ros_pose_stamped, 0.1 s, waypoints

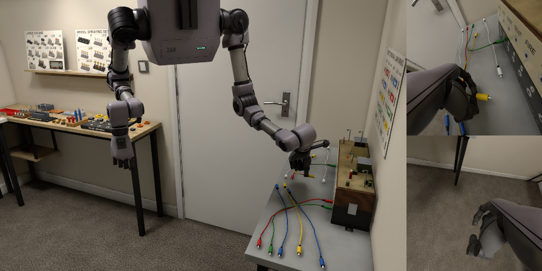R 90 -282 137, -49 -4 -87, 87 1 -49, 10, tips 15 29 108, 22 64 109, 5 44 74, -11 40 66, -27 38 60. L 360 394 52, 25 4 -97, 87 -44 21, 0, tips 14 -38 108, 21 -51 109, 5 -45 63, -12 -43 56, -28 -40 51. Base. Camera 1173 -399 646, -86 36 -35, 39 92 -3
right_pose: {position: {x: 0.0897, y: -0.2815, z: 0.1367}, orientation: {x: -0.678, y: -0.691, z: 0.189, w: 0.166}}
right_gripper: {position: 0.0099}
right_thumb: {thumb_x: 0.0154, thumb_y: 0.0288, thumb_z: 0.1082}
right_index: {index_x: 0.0224, index_y: 0.0639, index_z: 0.1095}
right_middle: {middle_x: 0.0050, middle_y: 0.0436, middle_z: 0.0740}
right_ring: {ring_x: -0.0113, ring_y: 0.0404, ring_z: 0.0664}
right_little: {little_x: -0.0271, little_y: 0.0378, little_z: 0.0600}
left_pose: {position: {x: 0.3600, y: 0.3939, z: 0.0519}, orientation: {x: 0.842, y: 0.524, z: 0.119, w: 0.052}}
left_gripper: {position: 0.0000}
left_thumb: {thumb_x: 0.0136, thumb_y: -0.0380, thumb_z: 0.1076}
left_index: {index_x: 0.0212, index_y: -0.0510, index_z: 0.1092}
left_middle: {middle_x: 0.0050, middle_y: -0.0445, middle_z: 0.0630}
left_ring: {ring_x: -0.0118, ring_y: -0.0427, ring_z: 0.0561}
left_little: {little_x: -0.0277, little_y: -0.0398, little_z: 0.0506}
base: {forward: 0.0000, left: 0.0000, turn_left: 0.000}

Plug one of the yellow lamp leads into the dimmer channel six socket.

right_pose: {position: {x: 0.0895, y: -0.2816, z: 0.1361}, orientation: {x: -0.679, y: -0.690, z: 0.186, w: 0.165}}
right_gripper: {position: 0.0102}
right_thumb: {thumb_x: 0.0149, thumb_y: 0.0292, thumb_z: 0.1080}
right_index: {index_x: 0.0223, index_y: 0.0640, index_z: 0.1094}
right_middle: {middle_x: 0.0050, middle_y: 0.0436, middle_z: 0.0738}
right_ring: {ring_x: -0.0113, ring_y: 0.0404, ring_z: 0.0667}
right_little: {little_x: -0.0271, little_y: 0.0378, little_z: 0.0602}
left_pose: {position: {x: 0.3668, y: 0.3997, z: 0.0462}, orientation: {x: 0.822, y: 0.555, z: 0.116, w: 0.047}}
left_thumb: {thumb_x: 0.0166, thumb_y: -0.0452, thumb_z: 0.1041}
left_index: {index_x: 0.0203, index_y: -0.0431, index_z: 0.1041}
left_middle: {middle_x: 0.0050, middle_y: -0.0446, middle_z: 0.0629}
left_ring: {ring_x: -0.0115, ring_y: -0.0418, ring_z: 0.0557}
left_little: {little_x: -0.0275, little_y: -0.0399, little_z: 0.0506}
base: {forward: 0.0000, left: 0.0001, turn_left: 0.000}
